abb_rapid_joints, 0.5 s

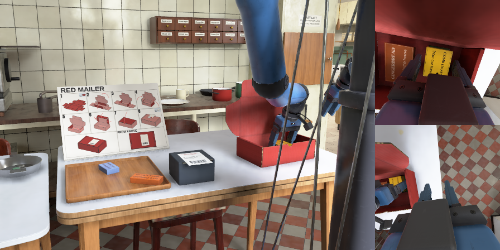R joints 25 -6 117 17 -83 -32, 476 -324 921, 52 9 -85, 16 -99 0, 36. L joints -47 22 62 -17 -74 60, 484 -127 802, 34 6 -94, 17 -99 0, 79. Torso joints 736. Base. Camera -668 563 1165, 94 -25 -22, -26 -97 0
T_ROB_R: MoveAbsJ [24.6,-6.3,116.6,17.2,-83.5,-31.9], vmax, fine, tool0;
T_ROB_R: g_MoveTo 35.6;
T_ROB_L: MoveAbsJ [-47.3,22.3,62.3,-17.4,-74.0,60.2], vmax, fine, tool0;
T_ROB_L: g_MoveTo 78.9;
Set_torso [736.3];
Set_base [0.0,0.0,0.0];

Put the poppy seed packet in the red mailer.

T_ROB_R: MoveAbsJ [24.6,-6.3,116.7,17.2,-83.5,-31.9], vmax, fine, tool0;
T_ROB_L: MoveAbsJ [-47.2,21.0,69.2,-17.0,-79.5,58.4], vmax, fine, tool0;
T_ROB_L: g_MoveTo 92.4;
